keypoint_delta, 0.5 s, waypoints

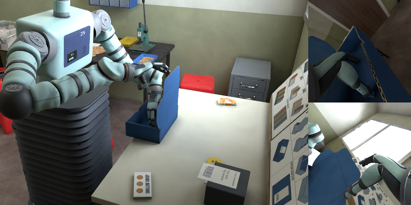R 20 429 967, 63 75 20, 63 -65 43, 81, tips 12 -10 103, 18 86 105, 3 89 105. L 9 670 1090, 15 99 -6, 16 4 99, 81, tips 12 12 102, 18 -84 106, 3 -90 106. Base. Camera 1462, 1 47 88, 100 -2 0

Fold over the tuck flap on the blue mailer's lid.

R537536487499500518487497529t500500500i500503499m500500500 L501513501498498491501500510t505492501i501510501m500500500 B500500500
